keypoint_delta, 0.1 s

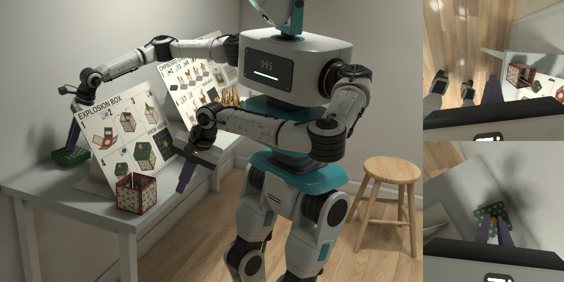R -485 738 1654, -31 94 -14, -41 0 91, 20. L -67 680 1256, -31 93 22, -92 -35 19, 0. Base. Camera 802, 1 39 92, 100 -3 0

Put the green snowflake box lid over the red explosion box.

R496465483497500512513501475 L500500500
